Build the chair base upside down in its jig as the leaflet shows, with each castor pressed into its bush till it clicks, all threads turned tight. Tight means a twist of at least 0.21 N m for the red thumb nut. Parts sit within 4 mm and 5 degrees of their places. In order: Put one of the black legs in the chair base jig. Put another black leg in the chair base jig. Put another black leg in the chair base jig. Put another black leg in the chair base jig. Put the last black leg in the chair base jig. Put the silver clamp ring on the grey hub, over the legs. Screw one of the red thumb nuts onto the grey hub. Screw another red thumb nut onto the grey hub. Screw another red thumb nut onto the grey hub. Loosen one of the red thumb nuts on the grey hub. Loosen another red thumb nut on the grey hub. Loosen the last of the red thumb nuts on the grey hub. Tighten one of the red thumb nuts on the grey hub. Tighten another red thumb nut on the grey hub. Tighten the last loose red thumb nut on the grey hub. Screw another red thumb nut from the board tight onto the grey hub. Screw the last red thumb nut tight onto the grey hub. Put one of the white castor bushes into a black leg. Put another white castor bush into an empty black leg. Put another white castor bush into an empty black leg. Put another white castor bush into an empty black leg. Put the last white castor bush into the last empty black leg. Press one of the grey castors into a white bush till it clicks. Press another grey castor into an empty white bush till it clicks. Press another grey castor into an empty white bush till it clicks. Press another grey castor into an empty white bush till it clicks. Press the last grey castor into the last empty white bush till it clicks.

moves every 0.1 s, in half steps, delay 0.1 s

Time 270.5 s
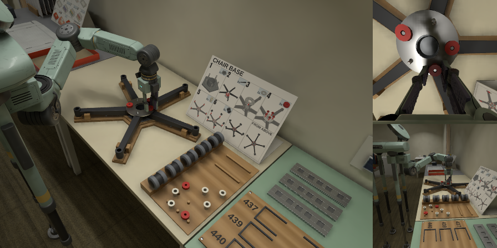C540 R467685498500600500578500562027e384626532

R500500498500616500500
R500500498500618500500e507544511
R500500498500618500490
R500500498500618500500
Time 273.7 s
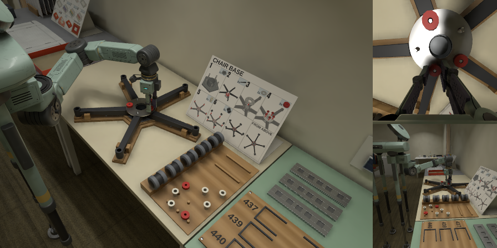C540 R467686498500600500517500599027e387644536

R498500500500384500500
R500500502500382500500e491460493
R500500500500384500500
R500498500500382500500
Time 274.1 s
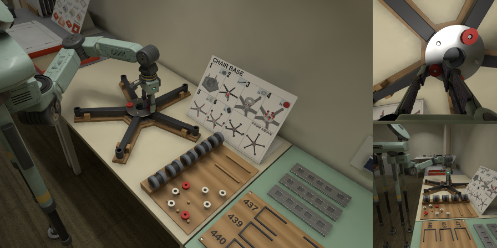C540 R467686498500600500447500585034e386637535

R500500500500384500500
R500500500500382500500
R500500500500384498500
R500498500500382498500e493478493
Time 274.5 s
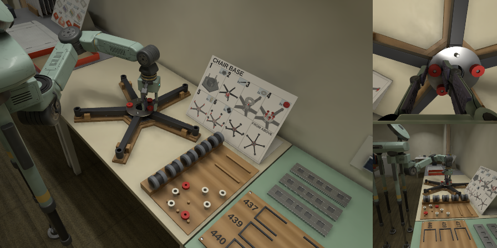C540 R467686498500600500400500507034e384629533

R500498500500382500500e498494498
R500500500498380500500e500496498
R500500500500384500500e498504502
R500500500500384500500
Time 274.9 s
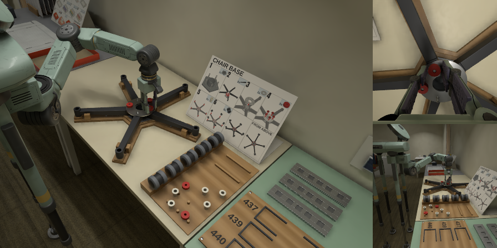C540 R467685498500600500428500430034e384626532

R500500500500382500500e500504502
R500500502500382500500e498498500
R500502500500384500500e500504502
R500500500500382500500e500500500
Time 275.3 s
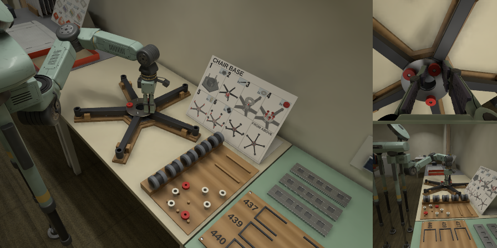C540 R467685498500600500493500400034e383626532

R500500498500382500500e500508502
R500500500500384500500e500502500
R500500500500384500500e500496498
R500498500500384500500e500504502
